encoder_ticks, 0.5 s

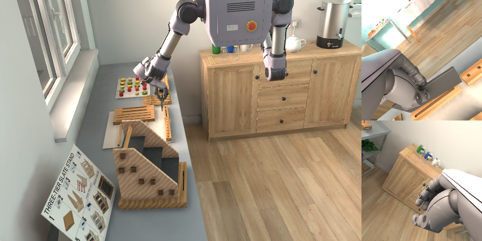R joints -6 1 139 0 -92 0, 400 -275 377, 7 -2 -100, 100 0 7, 16, tips 15 31 125, 22 63 126, 5 63 126, -11 41 66, -27 37 59. L joints 3 29 78 68 -92 -104, 348 375 126, -1 -5 -100, 9 99 -5, 0, tips 15 -38 124, 21 -53 126, 5 -54 124, -12 -42 56, -28 -40 51. Torso joints 678. Base. Camera -1602 393 1083, 86 -6 -50, -10 -99 -6
1983,2055,3626,2044,1003,2047,16,15,31,125,22,63,126,5,63,126,-11,41,66,-27,37,59,2084,2382,2930,2826,1006,869,0,15,-38,124,21,-53,126,5,-54,124,-12,-42,56,-28,-40,51,678,0,0,2048

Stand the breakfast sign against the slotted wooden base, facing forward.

1983,2054,3626,2042,1004,2046,17,15,31,125,22,63,125,5,63,126,-12,40,65,-27,37,59,2016,2433,3054,2838,981,901,1,17,-54,117,20,-43,122,5,-47,121,-12,-42,56,-27,-40,51,678,0,0,2048
